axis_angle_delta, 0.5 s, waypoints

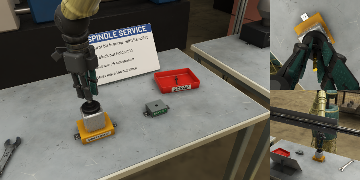R 704 -103 179, 1 1 -100, 31 -95 0, 20. Base. Camera 203 180 568, 58 -57 -58, -73 -68 -5

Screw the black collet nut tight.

position: -0.1 0.0 0.1; rotation: 0.34 0.53 -0.78 0.7; gripper: 3.6
